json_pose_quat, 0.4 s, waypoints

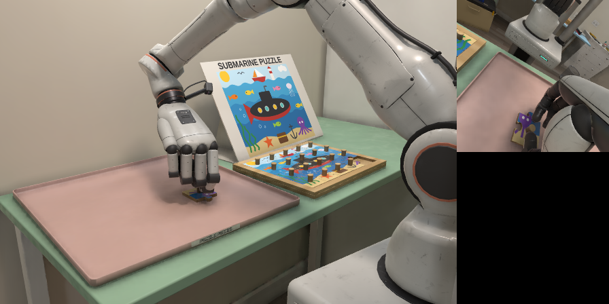R 548 121 18, 1 1 -100, -100 6 0, 10, tips 25 45 154, 25 89 156, 9 62 105, -14 57 94, -30 55 85. Base. Camera -204 538 374, 80 -53 -30, -55 -83 -1
{"arm": {"position": [0.548, 0.121, 0.018], "rotation": [0.005, -0.686, 0.727, 0.001], "gripper": 0.010, "thumb": [0.025, 0.045, 0.154], "index": [0.025, 0.089, 0.156], "middle": [0.009, 0.062, 0.105], "ring": [-0.014, 0.057, 0.094], "little": [-0.030, 0.055, 0.085]}, "base": [0.000, 0.000, 0.000]}

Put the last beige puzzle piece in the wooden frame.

{"arm": {"position": [0.549, 0.121, 0.010], "rotation": [0.002, -0.687, 0.727, 0.002], "gripper": 0.009, "little": [-0.030, 0.056, 0.084]}}
